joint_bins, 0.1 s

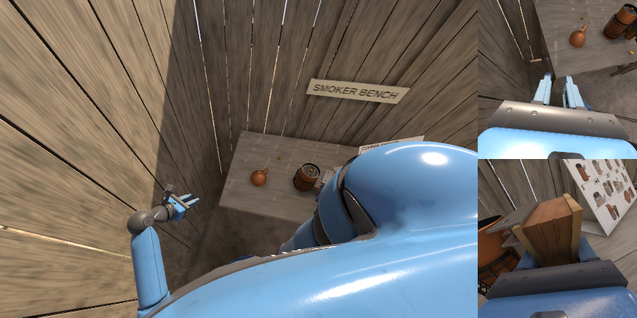R joints 77 -6 74 124 -27 55, 266 -668 106, 56 -82 -10, -83 -56 -8, 58. L joints -8 -9 127 37 -84 135, 439 27 255, 37 -66 -65, -87 -49 0, 26. Torso joints 835. Base. Head -25 52. Camera 98 -32 904, 56 -26 -79, -42 -91 0

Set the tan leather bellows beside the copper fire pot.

128 129 125 131 127 125 132 128 128 128 128 128 128 71 128 128 128 128 128 128
